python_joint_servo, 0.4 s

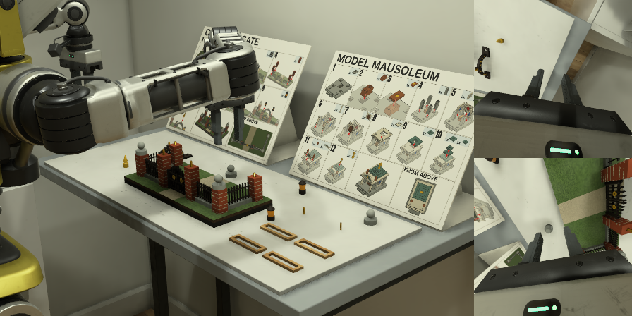R joints 96 11 -94 70 -83 90 -24, 509 -25 113, -1 0 -100, -99 12 1, 42. L joints 109 78 -99 109 97 -99 -141, 380 380 151, 0 0 -100, -14 99 0, 36. Torso joints 398. Base. Camera -445 -1271 618, 58 74 -33, 78 -63 -3
right.servo_j([1.676, 0.195, -1.638, 1.225, -1.454, 1.567, -0.428])
right.gripper.move(0.042)
left.servo_j([1.909, 1.366, -1.725, 1.904, 1.696, -1.719, -2.455])
left.gripper.move(0.036)
torso.move(0.398)
base.move(0.000, 0.000, 0.000)

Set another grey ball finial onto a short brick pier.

right.servo_j([1.595, 0.088, -1.662, 1.049, -1.501, 1.504, -0.750])
left.servo_j([1.910, 1.365, -1.724, 1.903, 1.697, -1.721, -2.455])
